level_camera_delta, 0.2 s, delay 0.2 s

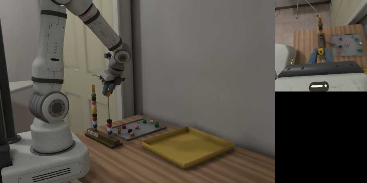R -150 352 1409, -35 85 40, 76 0 65, 24. Base. Camera 614, -1 24 97, 100 3 0

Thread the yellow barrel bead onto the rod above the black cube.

R500504500500500500497
